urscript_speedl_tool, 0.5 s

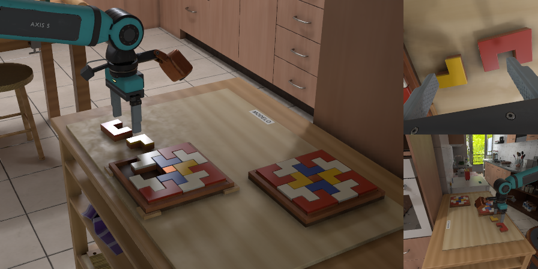R -183 633 1272, 0 100 0, -55 0 84, 93. Camera 704, 0 47 88, 100 0 0

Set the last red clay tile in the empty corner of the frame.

speedl(in_tool([-0.013, 0.074, 0.020, 0.00, 0.00, -0.04]), a=5)
rq_move(38)
